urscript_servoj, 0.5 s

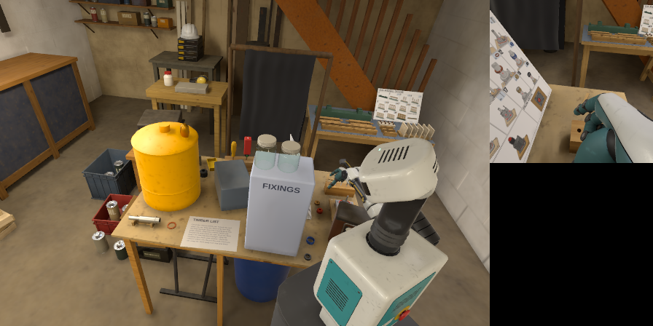R joints 27 39 64 39 -48 41, 584 -556 133, 41 36 -84, 67 -74 1, 70, tips 15 -11 123, 15 104 124, 6 43 74, -10 41 66, -21 39 60. Torso joints 410. Base. Camera -182 457 1038, 70 -42 -57, -48 -88 5
servoj([0.4789, 0.6893, 1.1159, 0.6752, -0.8339, 0.7164])
rq_move(69)
set_thumb([0.015, -0.011, 0.123])
set_index([0.015, 0.104, 0.124])
set_middle([0.006, 0.043, 0.074])
set_ring([-0.010, 0.041, 0.066])
set_little([-0.021, 0.039, 0.060])
set_torso([0.410])
set_base([0.000, 0.000, 0.0000])

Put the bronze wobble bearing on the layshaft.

servoj([0.5086, 0.6569, 1.0447, 0.8042, -0.8687, 0.3115])
rq_move(168)
set_thumb([0.016, 0.014, 0.124])
set_index([0.015, 0.076, 0.125])
set_little([-0.021, 0.039, 0.059])
set_base([0.000, 0.000, -0.0002])
